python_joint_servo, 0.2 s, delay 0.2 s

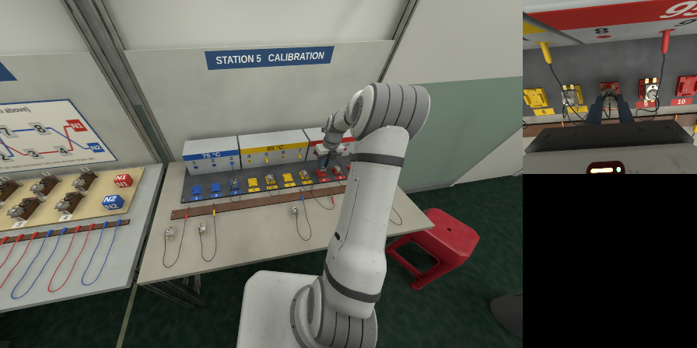R joints 8 34 93 0 52 -24, 627 -81 65, 0 0 -100, 27 -96 0, 25. Torso joints 405. Base. Head 5 46. Camera 4 157 637, 69 6 -72, 9 -100 0
arm.servo_j([0.142, 0.597, 1.632, -0.004, 0.911, -0.413])
arm.gripper.move(0.025)
torso.move(0.405)
base.move(0.000, 0.000, 0.000)
head.move(0.089, 0.808)

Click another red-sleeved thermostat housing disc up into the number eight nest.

arm.servo_j([0.142, 0.615, 1.646, -0.004, 0.879, -0.413])
arm.gripper.move(0.013)
base.move(0.000, 0.000, 0.001)
